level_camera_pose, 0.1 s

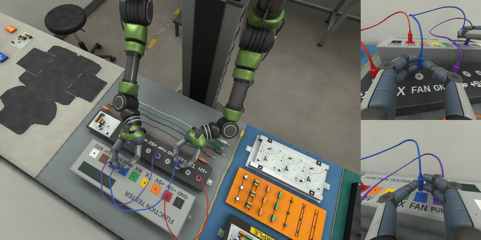R -213 665 134, -28 9 -95, -96 -7 28, 5, tips 0 -11 143, 12 12 146, -12 10 146. L -12 718 155, -60 8 -79, -80 1 61, 5, tips 0 10 143, 12 -12 146, -12 -12 146. Base. Camera 796, -1 91 42, 100 1 0
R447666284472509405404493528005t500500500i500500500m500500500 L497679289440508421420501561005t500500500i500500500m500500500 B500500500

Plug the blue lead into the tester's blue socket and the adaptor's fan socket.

R447668284472509405404494528000t500520490i500480490m500481490 L497682289440508421420500561000t500472482i500526487m500526487
